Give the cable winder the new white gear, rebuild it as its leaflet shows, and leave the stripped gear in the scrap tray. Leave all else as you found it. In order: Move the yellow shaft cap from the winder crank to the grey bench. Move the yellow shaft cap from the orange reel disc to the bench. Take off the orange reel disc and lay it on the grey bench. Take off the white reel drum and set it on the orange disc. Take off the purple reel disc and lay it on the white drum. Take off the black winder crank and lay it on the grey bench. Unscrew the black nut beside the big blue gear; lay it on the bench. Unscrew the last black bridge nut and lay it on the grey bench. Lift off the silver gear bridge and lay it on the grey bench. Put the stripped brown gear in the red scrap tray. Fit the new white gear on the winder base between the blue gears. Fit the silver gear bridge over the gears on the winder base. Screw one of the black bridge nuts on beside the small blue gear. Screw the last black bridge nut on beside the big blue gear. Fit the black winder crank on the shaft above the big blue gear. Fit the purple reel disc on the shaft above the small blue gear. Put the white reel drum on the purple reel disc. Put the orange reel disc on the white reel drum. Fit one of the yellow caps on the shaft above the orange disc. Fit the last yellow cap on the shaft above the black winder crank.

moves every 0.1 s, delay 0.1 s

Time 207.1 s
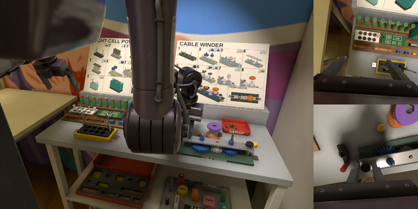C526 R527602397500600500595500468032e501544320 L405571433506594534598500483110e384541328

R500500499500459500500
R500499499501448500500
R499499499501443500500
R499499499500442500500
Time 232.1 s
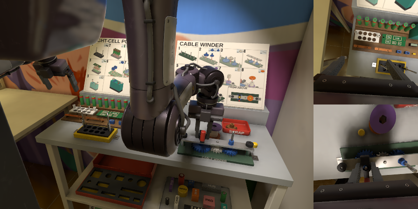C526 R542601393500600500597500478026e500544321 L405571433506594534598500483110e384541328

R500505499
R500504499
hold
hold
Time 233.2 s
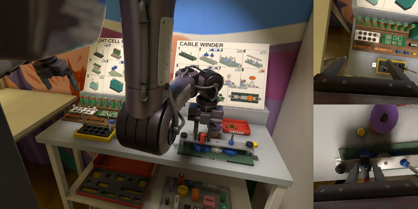C526 R542603393500600500597500478042e498544322 L405571433506594534598500483110e384541328

hold
R499499499
R499497499
R500493499
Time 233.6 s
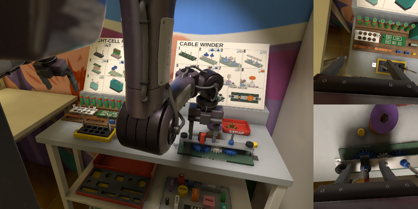C526 R542603393500600500597500478070e498544322 L405571433506594534598500483110e384541328

R501489500500498500500
R501486501500495500500
R505488507500486500500
R510495515500470500500
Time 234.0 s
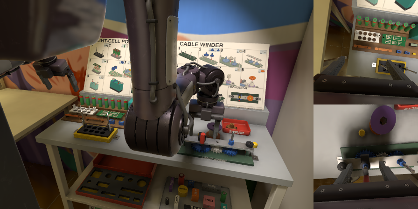C526 R543599394500600500598500481070e503544320 L405571433506594534598500483110e384541328

R515499522500457500500
R518499526500450500500
R520499528500447500500
R520499527501446500500
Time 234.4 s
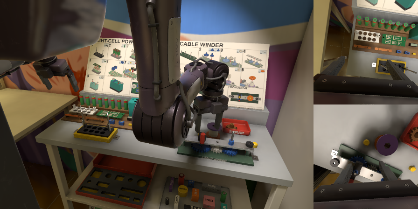C526 R550598403500600499592500540070e504544328 L405571433506594534598500483110e384541329

R518499525501450500500
R515499521500457500500
R511498515500469500500
R505498508501482500500
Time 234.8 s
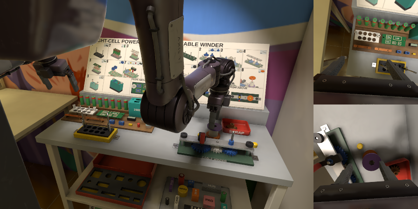C526 R558598414500600499539501592070e508543340 L406571433506594534598500483110e384541328

R502499503501492500500
hold
hold
hold
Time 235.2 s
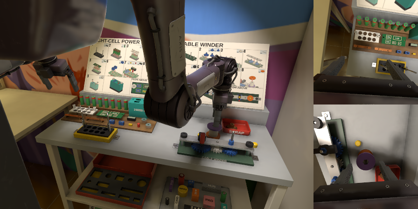C526 R560597416500600500522500598070e509543342 L405571433506594534598500483110e384541328

R499506499
R499512499
R499514499
R500515499
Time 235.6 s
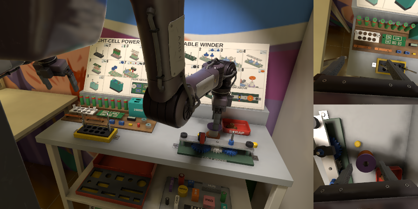C526 R560601416500600500522500597070e508543342 L405571433506594534598500483110e384541328

R500511499
R499505499
hold
hold
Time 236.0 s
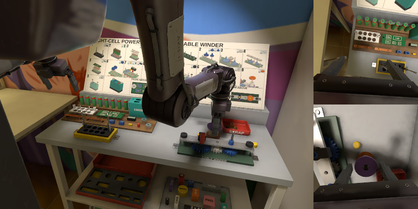C526 R560605416500600500522500597070e508543343 L406571433506594534598500483110e384541328

hold
R500499499500500500460
R500499499500500500460
R500499500500500500460
R499499500500500500460
R499499499500500500490
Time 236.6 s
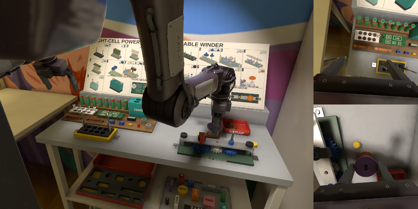C526 R560605416500600500522500597057e508543343 L405571433506594534598500483110e384541328

R500499499500500500490
R500498499500500500490
R499495499
R499488499
R500479498
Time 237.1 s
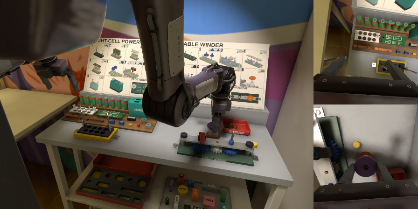C526 R560605417500600500522500597057e508543343 L406571433506594534598500483110e384541328

R502471491
R505465479
R508468465
R511480453500500500500
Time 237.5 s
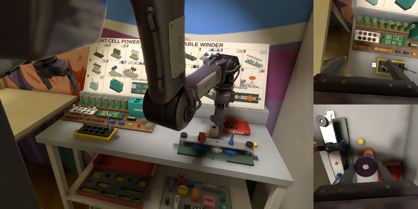C526 R561593412500600500522500597057e508543339 L405572433506594534598500483110e384541328

R512493451
R511500457
R508504469
R505505483
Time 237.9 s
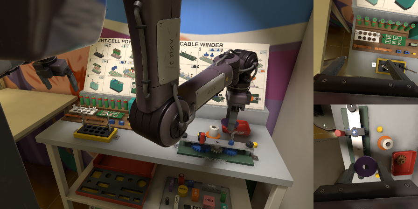C526 R565588392500600501522499597057e502544329 L405571433506594534598500483110e384541328

R502504493
hold
R499500498
hold
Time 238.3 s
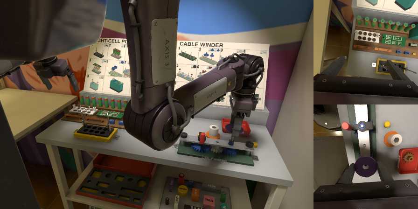C526 R567590388500600500522500597057e501544327 L406571433506594534598500483110e384541329

hold
R500503499
R500509500500499500500
R500515500
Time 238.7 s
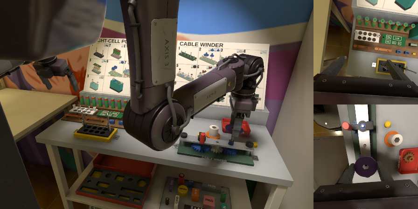C526 R567590388500600500522500597057e501544327 L405571433506594534598500483110e384541328

R499520499
R499520499
R499517500
R499511500
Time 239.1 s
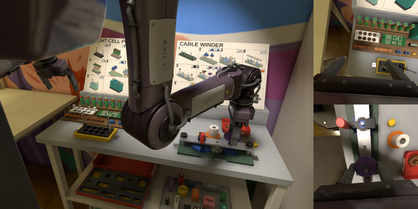C526 R567599388500600500522500598057e499544328 L406571433506594534598500483110e384541328

R499505499
R500501499
hold
hold
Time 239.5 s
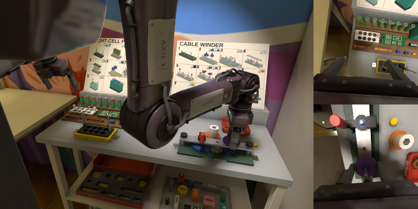C526 R567602388500600500522500598057e499544328 L406571433506594534598500483110e384541328

R499502499
R499505499
R500505499
R500503500
hold
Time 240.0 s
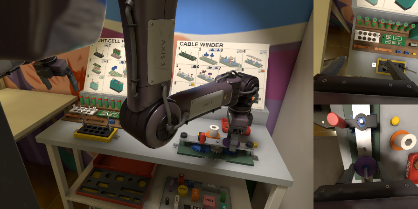C526 R567604388500600500522500598057e499544329 L405571433506594534598500483110e384541328

R499500499
hold
hold
R499500499500500500513
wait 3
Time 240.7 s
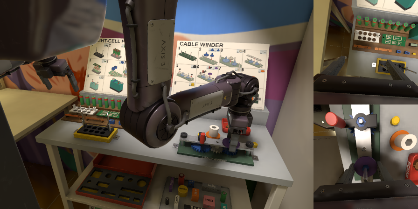C526 R567604388500600500522500598057e499544329 L405571433506594534598500483110e384541328

hold
hold
R500498499
R500496499
R500489499
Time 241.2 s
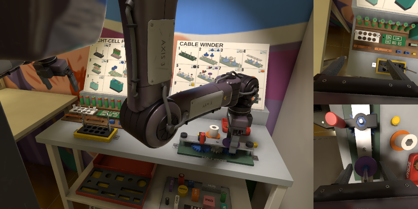C526 R567604388500600500522500598070e499544329 L406571433506594534598500483110e384541328

R499480499
R499472501
R498466503
R496470511
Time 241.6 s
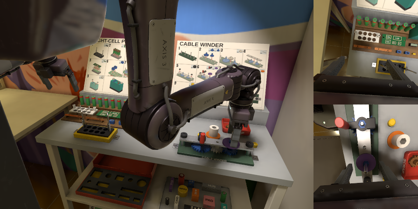C526 R567597388500600500522500598070e500544328 L406571433506594534598500483110e384541328

R492481525500501500500
R488492539
R486502546
R487510544
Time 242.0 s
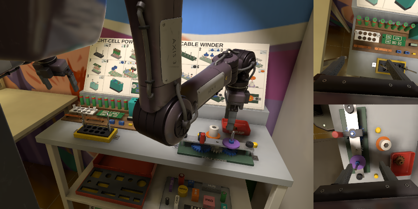C526 R564588399500600500522500597070e506544331 L405571433506594534598500483110e384541328

R489518536
R492521524
R495518511
R497512503
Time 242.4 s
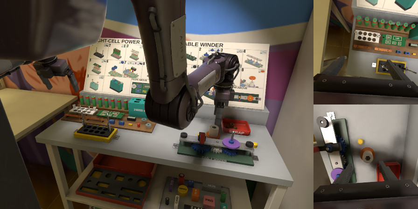C526 R560595415500600499522501597070e509543341 L406572433506594534598500483110e384541328

R499506500
R500503499
hold
hold
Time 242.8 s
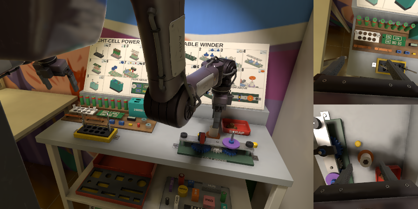C526 R560599416500600500522500597070e509543342 L405571433506594534598500483110e384541328

hold
R499504499500500500480
R499509499
R499515499
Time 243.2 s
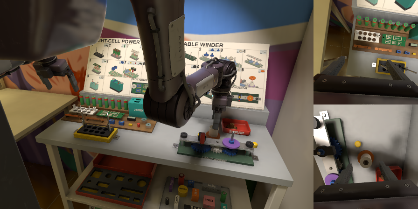C526 R560601416500600500522500597070e508543342 L405571433506594534598500483110e384541328

R499518499
R500517500
R500512500
R499506499
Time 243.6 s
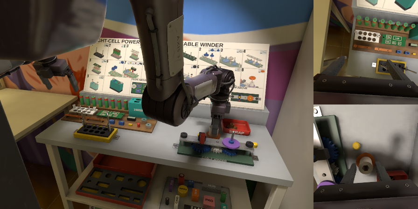C526 R560608417500600500522500597050e508543344 L405571433506594534598500483110e384541328

R500502499
hold
hold
R499499499500500500460
R499499499500500500460
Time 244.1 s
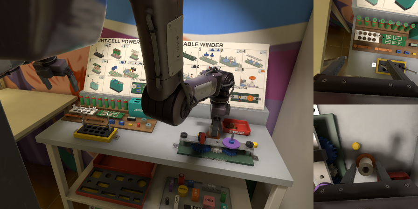C526 R560609416500600500522500597050e507543344 L405571433506594534598500483110e384541328

R499500499500500500460
R499499499500500500460
R499499499500500500490
R500499499501500500490
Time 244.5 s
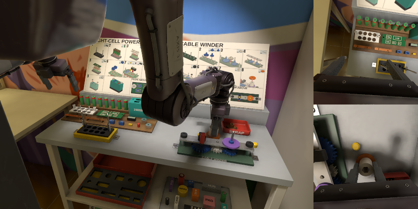C526 R560609416500600500522500597035e507543344 L405571433506594534598500483110e384541328

R500499499501500499490
R499497500
R499493500500500500500
R500483499
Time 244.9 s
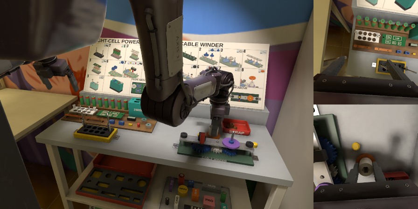C526 R560609417501600500522499597035e507543344 L405571433506594534598500483110e384541328

R500472496
R503462487
R506457475
R510459461
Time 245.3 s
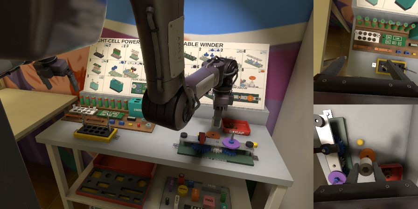C526 R561595413501600501522499597035e508543340 L405571433506594534598500483110e384541328

R513466450e491502475
R513481451
R511494459
R507501474
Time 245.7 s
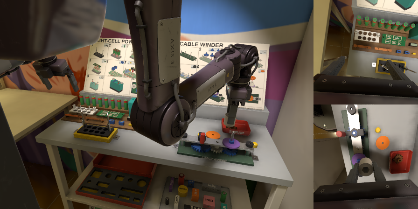C526 R565584393500600501522499597035e504544330 L405571433506594534598500483110e384541328

R503504487
R501503495
hold
R499499498
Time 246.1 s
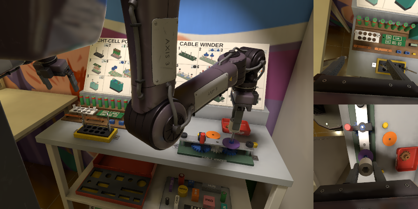C526 R567585388500600500522500597035e501544327 L406571433506594534598500483110e384541328

hold
hold
hold
R499503500
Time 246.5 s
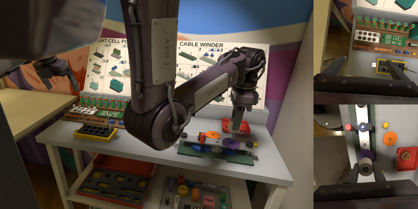C526 R567585388500600500522500597035e501544327 L406571433506594534598500483110e384541328

R499509500
R499515499
R500520499
R500520499
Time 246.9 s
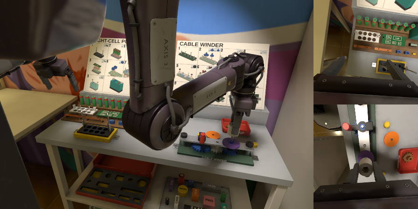C526 R567590388500600500522500597035e500544327 L406571433506594534598500483110e384541328

R499517499
R499511499
R499505499
hold
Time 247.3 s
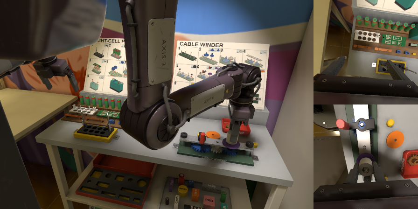C526 R567597388500600500522500597035e499544327 L406571433506594534598500483110e384541328

hold
hold
R500501499
R500502499
R500501500500499500500
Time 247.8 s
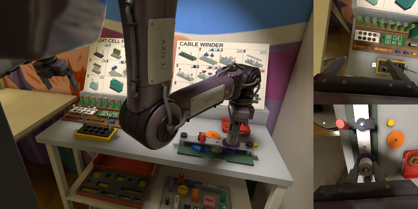C526 R567597388500600500522500597035e499544328 L406571433506594534598500483110e384541328

R499500500
R499500499
hold
hold
R500500499500500500535
